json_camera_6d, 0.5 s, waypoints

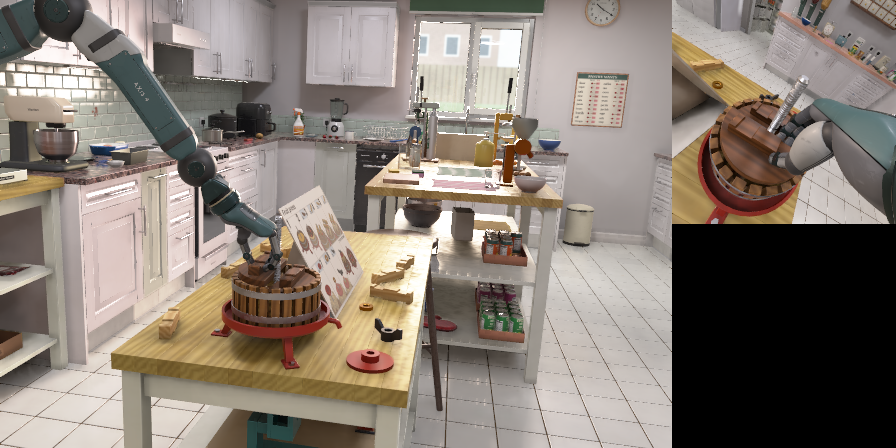R -160 80 1266, -2 89 45, 98 11 -17, 18, tips 14 30 124, 21 63 125, 4 64 125. Base. Camera 531, 4 -98 -21
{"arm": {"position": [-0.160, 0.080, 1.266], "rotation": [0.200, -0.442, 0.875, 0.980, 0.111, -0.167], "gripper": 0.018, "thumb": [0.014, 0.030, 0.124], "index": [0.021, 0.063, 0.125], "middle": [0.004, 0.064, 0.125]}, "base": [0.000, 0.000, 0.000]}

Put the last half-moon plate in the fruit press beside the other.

{"arm": {"position": [-0.161, 0.092, 1.269], "rotation": [0.199, -0.443, 0.874, 0.980, 0.111, -0.167], "gripper": 0.003, "thumb": [0.017, 0.058, 0.113], "index": [0.021, 0.046, 0.118], "middle": [0.005, 0.055, 0.121]}, "base": [0.000, 0.000, 0.000]}
